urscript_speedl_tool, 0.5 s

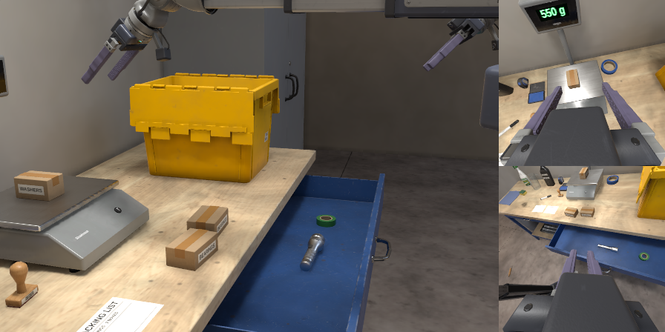R 429 129 1303, -72 66 -20, -1 29 96, 20. L -325 139 1196, -67 70 25, 38 4 92, 80. Camera 673, 0 28 96, 100 1 0

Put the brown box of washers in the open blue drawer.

speedl(in_tool([0.000, 0.000, 0.000, 0.00, 0.00, 0.00]), a=5) # right
rq_move(190) # right
speedl(in_tool([0.074, -0.103, 0.036, 0.06, 0.17, -0.15]), a=5) # left
rq_move(0) # left
